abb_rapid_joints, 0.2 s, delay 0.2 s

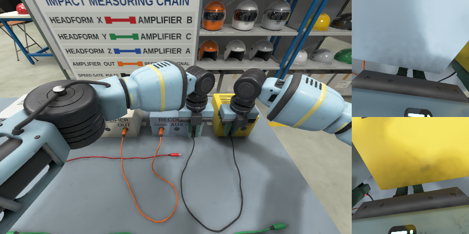R joints 109 37 -79 91 81 -93 51, 565 -203 54, 2 1 -100, 2 -100 -1, 14. L joints 122 -6 -99 54 102 -86 60, 556 -65 57, -11 0 -99, 1 -100 0, 14. Torso joints 363. Base. Head 0 44. Camera 213 0 468, 72 0 -69, 0 -100 0
T_ROB_R: MoveAbsJ [109.2,37.4,-79.2,91.1,80.7,-92.9,51.2], vmax, fine, tool0;
T_ROB_R: g_MoveTo 13.6;
T_ROB_L: MoveAbsJ [121.6,-6.5,-99.2,53.8,102.2,-86.5,59.8], vmax, fine, tool0;
T_ROB_L: g_MoveTo 13.6;
Set_torso [362.7];
Set_base [0.0,0.0,0.0];
Set_head [0.0,43.5];

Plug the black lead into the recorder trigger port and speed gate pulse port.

T_ROB_R: MoveAbsJ [109.1,37.4,-79.2,91.0,80.7,-92.9,51.2], vmax, fine, tool0;
T_ROB_R: g_MoveTo 27.7;
T_ROB_L: MoveAbsJ [121.9,-6.3,-99.3,54.2,101.9,-86.2,60.2], vmax, fine, tool0;
T_ROB_L: g_MoveTo 0.0;
Set_base [-0.1,0.0,0.0];
